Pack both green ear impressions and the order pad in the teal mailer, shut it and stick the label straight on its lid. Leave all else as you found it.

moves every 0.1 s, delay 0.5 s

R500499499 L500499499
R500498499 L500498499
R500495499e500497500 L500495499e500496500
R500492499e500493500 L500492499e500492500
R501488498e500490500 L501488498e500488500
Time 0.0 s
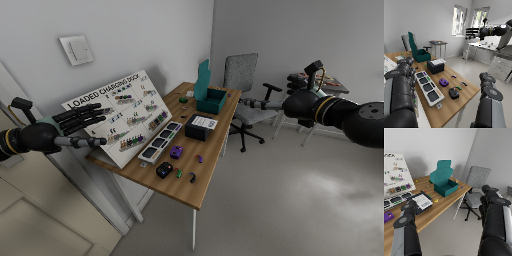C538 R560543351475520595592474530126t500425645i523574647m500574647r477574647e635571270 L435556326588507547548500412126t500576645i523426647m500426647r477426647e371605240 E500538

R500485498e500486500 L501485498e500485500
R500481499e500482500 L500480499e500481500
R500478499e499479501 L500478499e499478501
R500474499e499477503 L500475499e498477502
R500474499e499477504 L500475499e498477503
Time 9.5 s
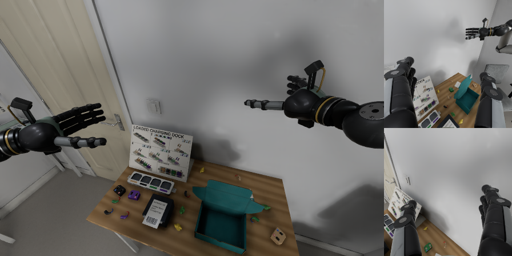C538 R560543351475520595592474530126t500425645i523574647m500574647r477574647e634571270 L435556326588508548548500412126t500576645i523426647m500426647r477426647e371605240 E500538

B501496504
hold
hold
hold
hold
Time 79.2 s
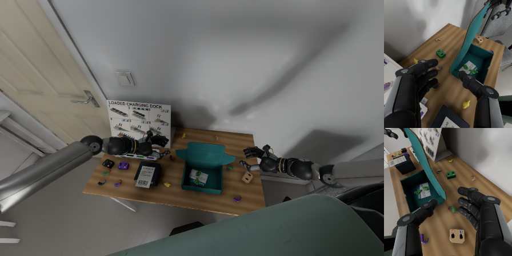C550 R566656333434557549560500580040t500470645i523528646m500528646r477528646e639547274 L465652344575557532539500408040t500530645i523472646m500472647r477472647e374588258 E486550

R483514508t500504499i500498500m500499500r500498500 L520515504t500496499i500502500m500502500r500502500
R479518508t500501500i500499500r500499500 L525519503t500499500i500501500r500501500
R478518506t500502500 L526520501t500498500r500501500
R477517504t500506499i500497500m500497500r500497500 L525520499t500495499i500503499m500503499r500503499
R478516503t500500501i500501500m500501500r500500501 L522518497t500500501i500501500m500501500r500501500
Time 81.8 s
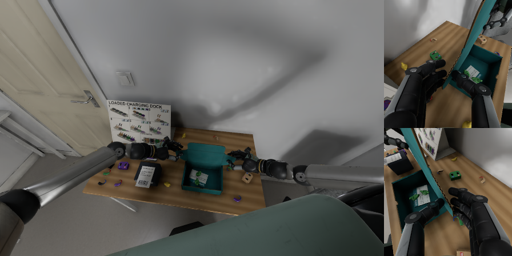C550 R552668338434557549560500580008t500484645i523508647m500510647r477511647e637569271 L482665346575557532539500408006t500516645i523488646m500492647r477488647e385598265 E486550

Rt500522489i500490494m500490495r500487494 Lt500495498i500501499m500503498r500502499
Rt500519490i500493496m500491496r500486494 Lt500487495i500504498m500507497r500507498
Rt500518491i500494497m500490496 Lt500480491i500508496m500511495r500511496
Lt500480491i500508496m500512495r500511496
R500499498500502500500i500493497r500488495 L499499498500499500500i500507497m500514494
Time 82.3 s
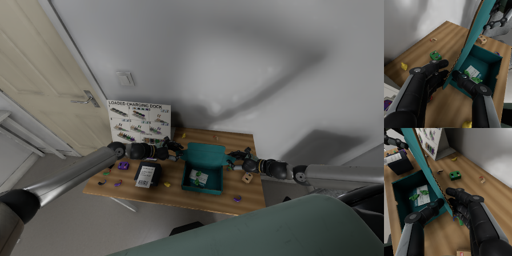C550 R552668338434557549560500580003t500486644i523503646m500506645r477511647e637569271 L482665346575557532539500408004t500517645i523493646m500495647r477488646e385598264 E486550

R498499493501508500500 L499500493501492499500t500482491m500515493r500510496
R496499487502515500500 L499500487502485499500e491510475
R494499484503518500500 L499500483503482499500e491512471
R493500485503519500500 L501501484503481499500
R491500487503519500500 L503501485502481498500
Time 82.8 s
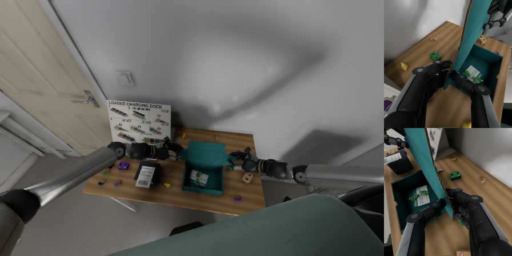C550 R552668338435557549560500580000t500488643i523501644m500505645r477508646e637569271 L482665346575557532539500408000t500512643i523499644m500496646r477491645e385598264 E486550

R490500488503519501500 L505501486502481498500
R489501489502519501500 L507502487503481498500
R487501490503519501500 L509502487503481498500
R486501491503519502500t500516492i500491495 L510502487502481497500
R485501492503519502500 L511503488502481497500e526525484
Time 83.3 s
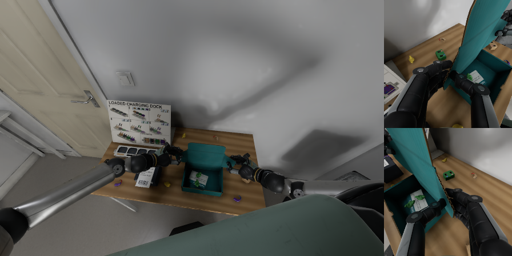C550 R550668333451555568580497560000t500489643i523500645m500505645r477509646e636578266 L482665340564555554563503422000t500512643i523499644m500496647r477491646e382605250 E486550

R484502494503519501500i500489494m500490495r500491497 L512503490503482498500
R484502495503519501500 L513503491503482498500i500507496m500515492r500508497
R483502496503518502500i500486493r500494498 L514503492502481497500
R483502497503518502500e442540465 L514503493502481497500t500483492i500509496r500505498
R484501499503518501500e435535459 L515503494503482497500
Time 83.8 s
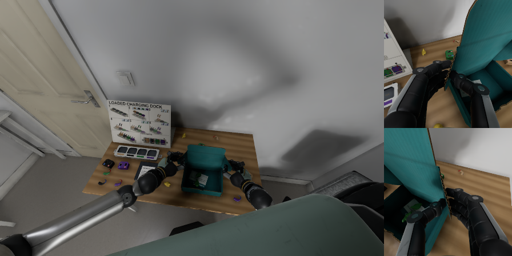C550 R546669329477551583596497528000t500489643i523503645m500505645r477507645e625601251 L485665335543550575586503449000t500511643i523498644m500496646r477493645e390617239 E486550

R485502499504517501500m500491496r500496499e434526461 L514504494503483498500i500511495m500515493r500503499
R488505496509510500500e452513469 L509506491503489499500
R492509493515503498500i500484492r500497499e472504476 L505509488504497499500
R495512491518499497500e477501478 L502511487504501499500t500482491i500513494r500501500
R496513491518499497500e475501480 L502513487503501500500
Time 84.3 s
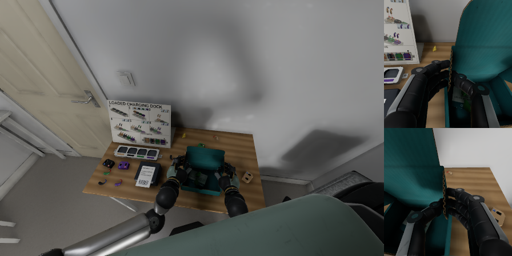C550 R539670327509545589599500489000t500489643i523504645m500504645r477504645e596623233 L490666332514545588599499485000t500512644i523496645m500497646r477496644e413630233 E486550

R496514492518499497500i500483491r500498499e473504490 L502514488503501500500
R497515493518499497500e469506496 L502514489503502500500
R498515495517499497500e465506497 L502514491502502500500
R499513496515498496500e466504499 L502512493502503501500
R502509496509492493500e491500499 L499507496502508505500
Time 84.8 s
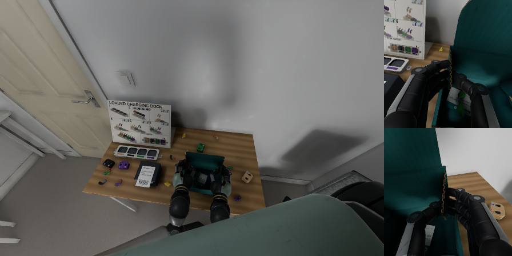C550 R537673324519523595598503480000t500489643i523505646m500504645r477504645e578627219 L491669328506538592600496495000t500512644i523496644m500497646r477496644e421633229 E486550

R505506497504488491500e519497501 L497504498502512508500
R504504499501490494500 L499502499501510507500
R500502500
Lt500483491i500511495m500516492
hold
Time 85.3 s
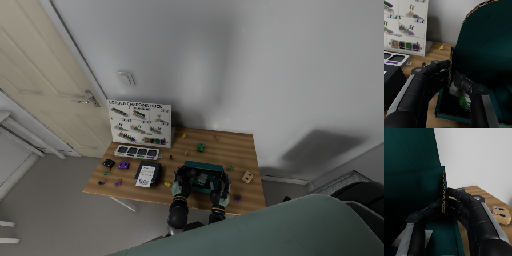C550 R538678320518492598598503482000t500489643i523505645m500504645r477504645e565628217 L490675322508533594600496493000t500511644i523496644m500496647r477495645e418632226 E486550

Lt500487493i500509496m500513494
Ri500483491r500498500 Lt500495498i500503499m500504498r500501500
Lt500501500i500500501m500499500r500499500
Li500499500
Lt500501500r500499500
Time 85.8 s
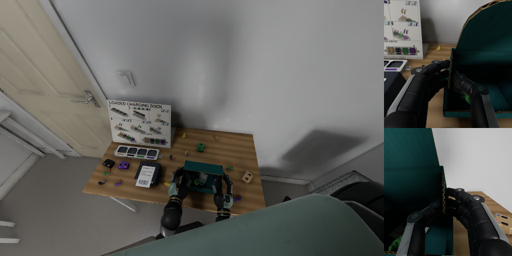C550 R539679319507490599600497493000t500489643i523504645m500504645r477505645e570628217 L488676322515532594598503483000t500511644i523496644m500496647r477495645e413630227 E486550

L502499501t500501500i500500499m500500499r500499500
Lt500503500i500499499m500498499r500497500
Lt500504500i500498499m500497499r500496500
Lt500502500i500498499m500497499
hold
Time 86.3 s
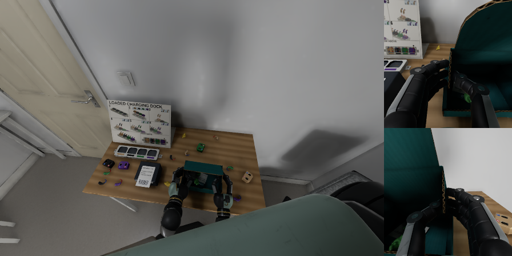C550 R539679319507490599600497493000t500489643i523504645m500504645r477505645e570628217 L488676322515532593598504483002t500513644i523493645m500494647r477493645e412630227 E486550

Rt500516492i500483490 L500498496t500498500m500499500
L497492479m500501501
L492485465500501501500t500501500i500498500m500499500r500497500e483494482
L482475474500504503500t500506500i500491501m500492500r500493500e467486490
L472467493500508506500t500510501i500488502m500487500r500489501e454477501
L468464509499510507500t500512501i500487502m500485500r500487501e448470509
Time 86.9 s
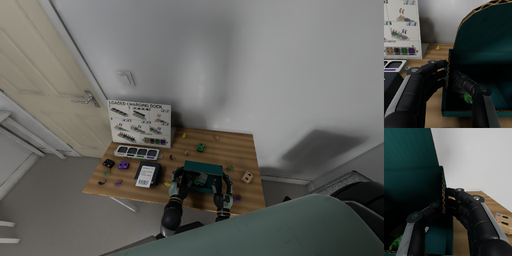C550 R539679319507490599600497493000t500489643i523503645m500504645r477505645e570628217 L489676322516532593598504482008t500516644i523490644m500490646r477489646e412630227 E486550

R499500501500500499500 L469463517499511508500t500513501i500487501m500486500r500487501e449465514
L481464521499513509500t500510500i500490500r500490500
L494467522499514510500i500494500
L504470524499515510500i500497500r500497500
Ri500482489 L511472524499515510500t500502500m500499500
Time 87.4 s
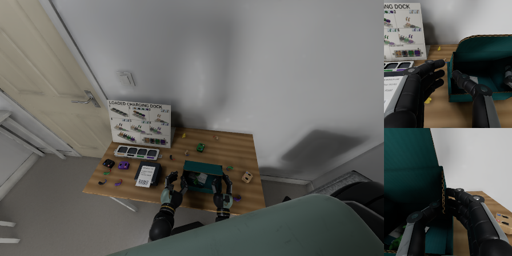C550 R538679319506490599600497493000t500488644i523503645m500504644r477505645e570628217 L480664312521534591596510474022t500521645i523481646m500481647r477481646e393621224 E486550

L514474522499514510500
L516477519499514511500
R501500499 L522484512499515511500e497481536
L530492502498515510500e505487536
L536498494498514510500
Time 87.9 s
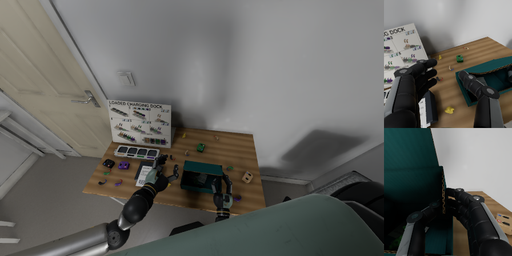C550 R538679319507490599600497493000t500488644i523503645m500504644r477505645e570628217 L475646324536541583584525451045t500532645i523470646m500470647r477470646e378605236 E486550

L540501490498515511500
L541503489498515511500
L541503490499514510500e526499537
L542503489499515510500
L538503490498514510500
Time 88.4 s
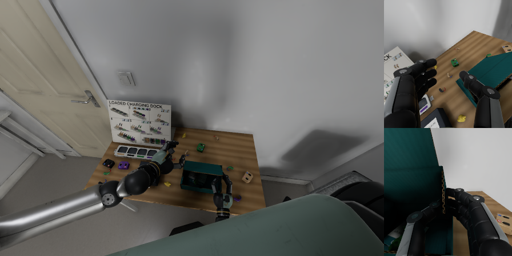C550 R539679319507490599600497493000t500488644i523503645m500504644r477505645e571628217 L487638330548551571562538431045t500532645i523469646m500469647r477469647e379599253 E486550

Ri500482489r500499500 L523501493498508507500
L508500497
L500500498500501500500
hold
hold
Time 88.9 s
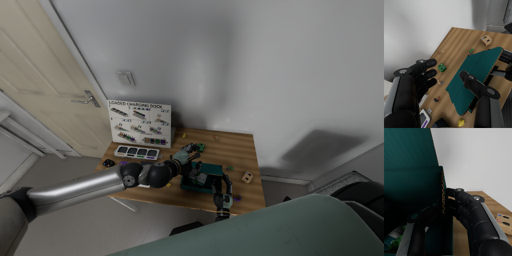C550 R538679319507490599600497493000t500488644i523503645m500504644r477505645e570628217 L509640324554563556533546417045t500532645i523469646m500469647r477469647e393599272 E486550

L505509492499504502500
L508519484499508505500
L505525479502509506500e501504497
L499526477505509506500
L496528482505505504500
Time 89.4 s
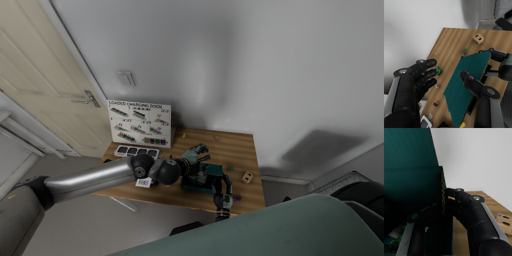C550 R539679319507490599600497493000t500488644i523503644m500504644r477505646e570628217 L512641323554565553527546415045t500532645i523469646m500469647r477469647e395598274 E486550

L497527489502502502500
Ri500484491m500493497r500492495 L499526495t500504501
L500525501t500506501
L501523505t500509502e504505498
Rt500518491i500485492r500494497 L501520507t500510502e505503501
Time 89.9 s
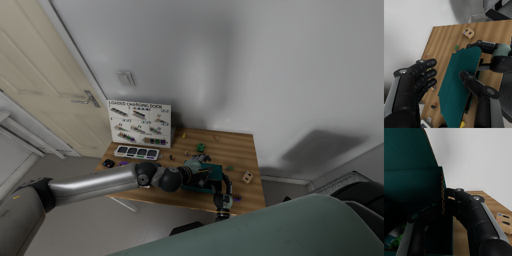C550 R538680319506490599600497493000t500488644i523502643m500503644r477505646e570628217 L514652314555568547511550414044t500531645i523469646m500469647r477469647e394601271 E486550

L501517509t500510502e506503501
L501512508t500508501e505503501
L499497497e498500499
L497485485t500502500e492498496
L497486487t500500501e494498496
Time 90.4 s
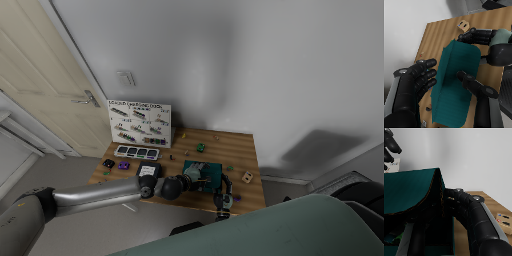C550 R538680319506489599600496493000t500487644i523501643m500503644r477504645e570628217 L514663314555569547510551414042t500529644i523469646m500469647r477469647e396605269 E486550

Lt500498500e498499499
hold
Lt500497500
Rt500514494i500489494m500495497r500496498 Lt500496500
Rt500505498i500496498m500498499r500499499 Lt500496500
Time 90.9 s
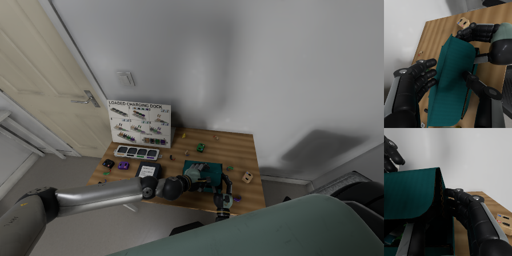C550 R538679319506489599600496493000t500487644i523501643m500503644r477504645e570628217 L513663312555569547510551414051t500538645i523469646m500469647r477469647e395605268 E486550

Rt500499500i500500499m500501500r500501500 Lt500498499
Ri500501500 Lt500495499i500502500m500503500r500503500
Rt500499500m500501500r500501500 Lt500494499i500503500
Rm500501500r500501500 Lt500495499
Rt500498500i500502500m500503500r500503500 Li500502500m500502500r500504500
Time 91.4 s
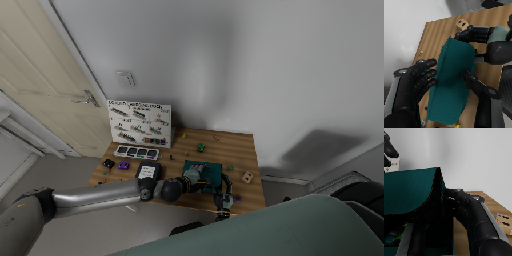C550 R538679319506490599600496493000t500487644i523502643m500503644r477504645e570628217 L513663312555569547510551414048t500535646i523469646m500469647r477469647e395605268 E486550

Rt500497500 Lm500502500
Rt500497499i500502499 Lt500500501i500498500m500498500r500500499
Rt500499499i500503500m500503500r500503500 Li500501500m500501500r500502499
R500500496t500500501i500507502m500506501r500505501
R500503477498498499500t500501501i500507503m500506502r500506502 L501500499t500501500
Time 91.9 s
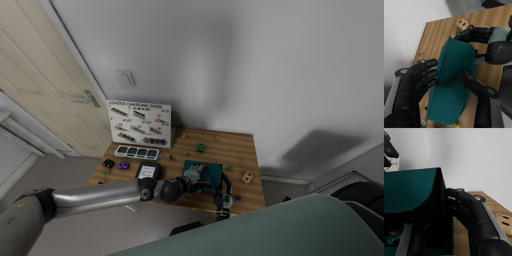C550 R538679319506490599600496493003t500485644i523504644m500505645r477506645e570628217 L513663312555569548510551415041t500531644i523472646m500472647r477470647e395605268 E486550

R503506459495496498500i500506503m500505502 Lr500502500
R516501461491494496500i500504501m500503501r500503501
R528494474488492495500
R532492484487490495500
R530492493486489495500m500501500
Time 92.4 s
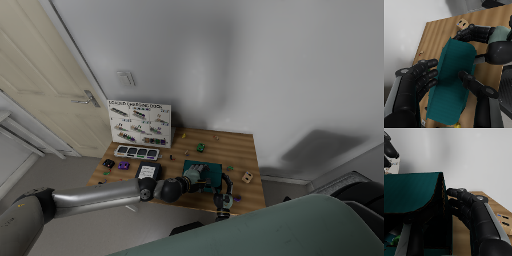C550 R538680317506490599600496493010t500482644i523509644m500510645r477511645e571627214 L513663312555569548510551415039t500530645i523473646m500473647r477472646e395605268 E486550

R519493508486489495500e560471520
R508493522486489495500
R503493530486490495500i500501501
R502494533486490495500
R501494533486489495500 L500502498
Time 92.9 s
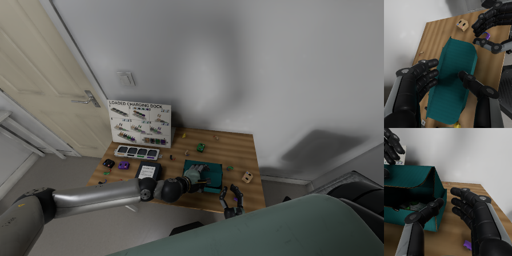C550 R549679303492510599599488509014t500483645i523514646m500514647r477515647e600611209 L513663313555569548510551415039t500530645i523473646m500474647r477472646e395605268 E486550

R501494533486489495500 L501503496
R500494533486489495500 L501504496
R499494533486490495500 L502504495
R495496533486490494500 L502504495
R489499532486489494500 L501504495
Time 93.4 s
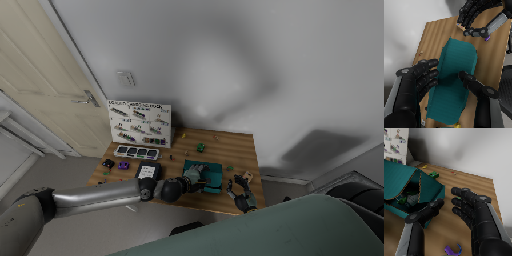C550 R553677316476538589593484532014t500483645i523515647m500515647r477515647e622600227 L513663312555569548510551415039t500530645i523473646m500474647r477472646e395605268 E486550

R481504531485489495500
R473508528485489495500 L500501498
R466511526485489495500
R463513526485489494500
R460514526485489494500
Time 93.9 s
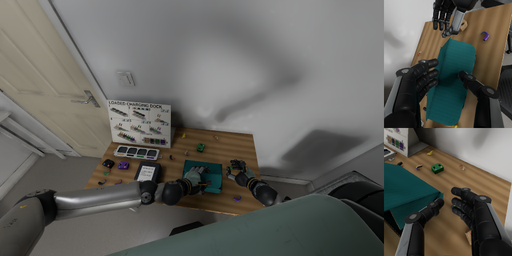C550 R551675334465562571584486553014t500483645i523515647m500515647r477515647e632590252 L514665310555569548510551415039t500530645i523473646m500474647r477472646e395606267 E486550

R462513523486490495500
R475507514491493497500
hold
R500499497 L501500498
hold
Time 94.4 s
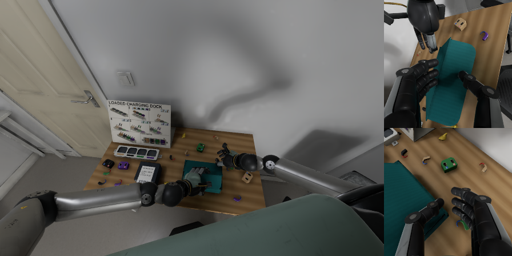C550 R535681349462581544571495570014t500483645i523515647m500515647r477515647e618604272 L514665310555569548510551415039t500530645i523473646m500474647r477472646e395606266 E486550

hold
hold
R496504496500499500500e499500502
R494509492
R493511490500499500500
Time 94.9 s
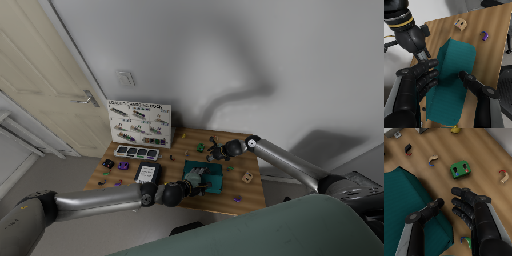C550 R527684354462587533565500576014t500483645i523515647m500515647r477515647e610609280 L514665310555569548510551415039t500530645i523473646m500474647r477472646e396606266 E486550

R493510490500499500500 L500501500
R496505494 L502507505501499500500
R499501497 L505513510500498500500
R500501498 L505514512500498500500
L503512512e508501505
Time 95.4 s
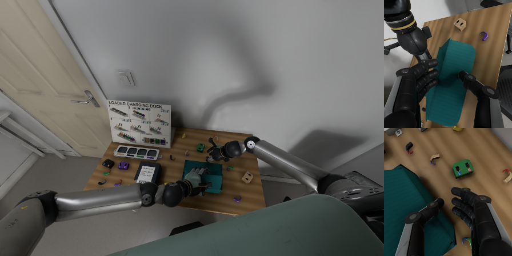C550 R526687352462587532564500577014t500483645i523515647m500515647r477515647e609609279 L514665309555569548510551415039t500531645i523473646m500474647r477472646e396606266 E486550

Rt500498501 L502510512
L501509512
L500512506501499499500
Rt500497501 L499516499
L498516495496500501500
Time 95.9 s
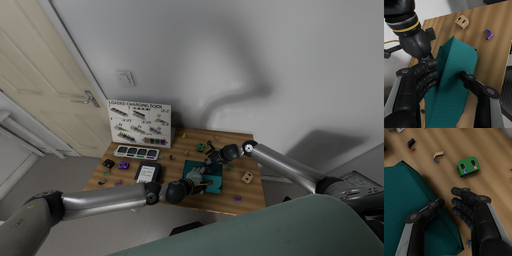C550 R524689351461587532564500577013t500485644i523515647m500515647r477515647e609610279 L516670314554569549512551415040t500531645i523473646m500474647r477472646e399608267 E486550

L499512494490500502500
L499511493485500502500r500502500e506497509
Rt500496501 L499512492482500502500t500498499r500503500
L499511493481500502500t500498499i500499500m500499500r500504499
L499510493481500502500t500499499i500498500m500498500r500503499
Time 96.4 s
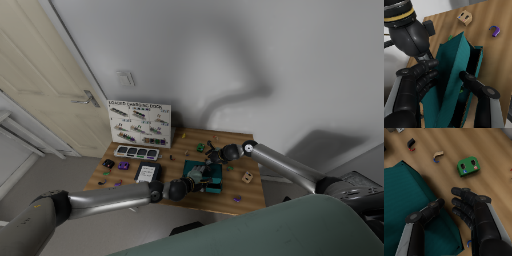C550 R524689351461587532564500577013t500485645i523515647m500515647r477515647e609610279 L516677316554569549512551415041t500532645i523473646m500474647r477471646e401610267 E486550

L499510494486500502500t500501500
L499511496491500502500t500503500i500496500m500496500r500501500
L499508497495500501500t500506500i500492500m500492500r500496500
Lt500505500m500492500r500495501
Lt500503500r500495501
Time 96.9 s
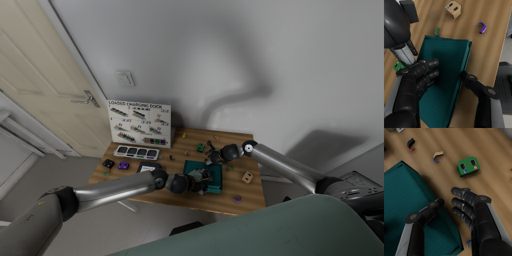C550 R524689350461587531564501577014t500483645i523515647m500515647r477515647e608610279 L516683312551582527510525404042t500533645i523473646m500473647r477467647e407609272 E486550

Lr500496502
R500498500t500499500i500499500 L496501500499500499500t500498501i500502501m500502500r500499502
R506489510 L486486500501500498500t500495500i500506500m500506500r500504501e484492500
R512479520 L473471501503499498500t500491500i500509500m500510500r500508501e468485495
R514476518501503501500t500501500 L460471500508499496500t500489500i500511500m500511500r500511500e453485479
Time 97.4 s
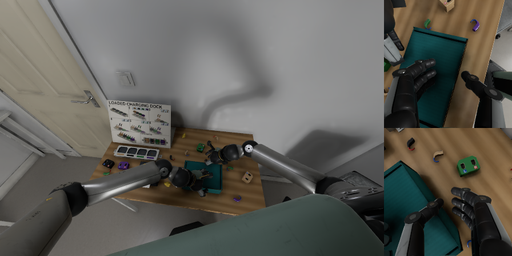C550 R524689351461587532564500577015t500483645i523515647m500515647r477515647e608610279 L516685311549585518510515402055t500537644i523465646m500465647r477465645e409609274 E486550

R515480509502507501500t500502500 L449483497512500494500t500488500i500511500m500512500r500512500e444487461
R515488496503510502500 L444491495515500493500t500489500i500505500m500505500r500507500e443487450
R514493488503512503500 L444492495516499493500t500495500i500505500m500505500r500505500e449484447
R513496484503513503500 L444493495517499495500i500501500m500501500r500501500e457481448
R514497485503514503500 L445494494517498498500t500496499i500504499m500504499r500503499
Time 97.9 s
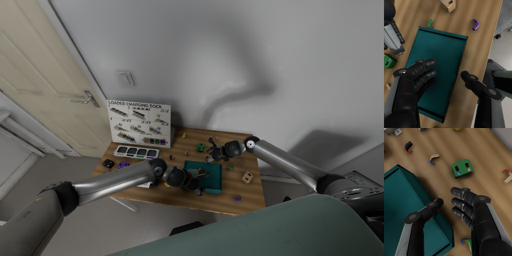C550 R527684356461587532564500577016t500482645i523514647m500515647r477515647e610607281 L508678311551583521511518402044t500532645i523471647m500471647r477470647e397605269 E486550

R514498484503514503500 L447497493518497502500t500499500i500501500m500502500r500502500
R514497485503514503500 L452499491518497506500t500498500i500501500
R512497485503513503500 L459500490517496509500t500493498i500504499m500503499r500504499
R513498485503513503500 L464502489516495510500t500499500i500501500m500501500r500501500
R513498485503513502500 L469504488515495511500m500499500
